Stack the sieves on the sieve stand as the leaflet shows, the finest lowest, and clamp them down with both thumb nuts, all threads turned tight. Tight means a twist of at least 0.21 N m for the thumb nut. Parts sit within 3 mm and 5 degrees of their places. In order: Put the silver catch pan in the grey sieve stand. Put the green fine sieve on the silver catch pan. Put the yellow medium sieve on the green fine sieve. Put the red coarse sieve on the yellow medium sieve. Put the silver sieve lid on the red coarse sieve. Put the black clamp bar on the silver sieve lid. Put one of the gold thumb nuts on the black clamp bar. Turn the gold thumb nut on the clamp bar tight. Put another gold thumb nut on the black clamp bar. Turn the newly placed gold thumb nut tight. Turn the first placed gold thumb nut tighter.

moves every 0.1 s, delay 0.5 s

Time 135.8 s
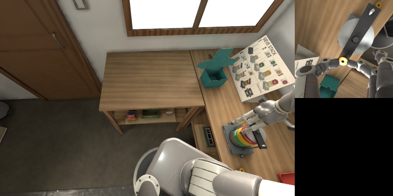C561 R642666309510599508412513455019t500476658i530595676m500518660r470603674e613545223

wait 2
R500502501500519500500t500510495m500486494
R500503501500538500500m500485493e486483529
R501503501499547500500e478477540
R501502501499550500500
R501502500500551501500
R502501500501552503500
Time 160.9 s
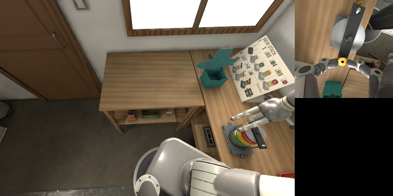C561 R642667308491600498403491476020t500473658i530625657m500517661r470624657e618549230

R501501500500549500500t500505498i500493505m500489495r500494504e477481517
R501501500500550500500t500506498m500488494r500494504
R501501500500549500500i500495503r500495503
R501501499500548500500t500507497i500495503m500487493r500494504
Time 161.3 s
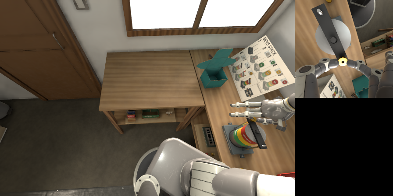C561 R643667309492600504412491546020t500475658i530619661m500518661r470619662e613544231

R501501499500548500500i500494503m500486493r500493504
R501501499500548500500t500507497i500495503m500485492r500493504
R501501498500547500500t500508496i500495503m500484491r500495503e487493515
R501501498499547500500i500496503r500496502
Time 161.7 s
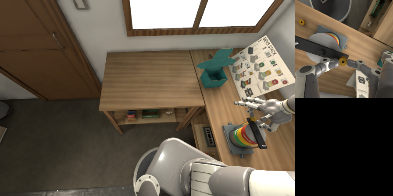C561 R643667309497600508469491595019t500475658i530611667m500518661r470612667e604536238

R501501498499548500500t500509496i500496502m500483490r500496502
R500501498500548500500i500496502m500482490r500495502
R500501497500547500500i500495502r500496502
R500501497499547500500i500496502r500496502e495500512
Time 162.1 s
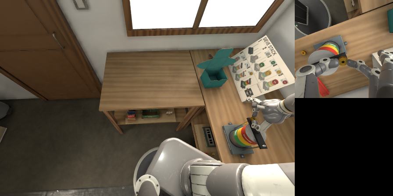C561 R643667309504600508542491590019t500475658i530605671m500518661r470605671e596532245

R499501497499548500500
R499501497500549500500
R499501497500551500500
R498501498499552500500
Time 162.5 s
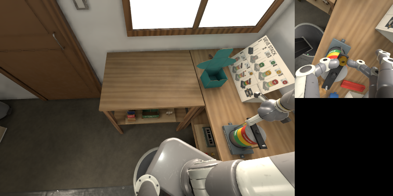C561 R644667309508600504592491538019t500475658i530600674m500518661r470600674e591530252

R498501498499552500500i500499500r500498501
R498501498499552500500e501503510
R498501498499552500500
R498501499500552500500
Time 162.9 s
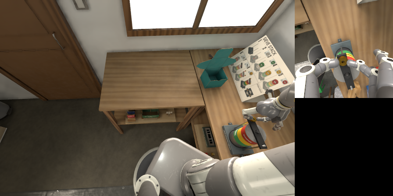C561 R644667308508600498594491466019t500475658i530596676m500518661r470596675e589530258

R498501499500552500500
R498501500499552500500
R498501500499552501500
R498501500500538501500e501501503
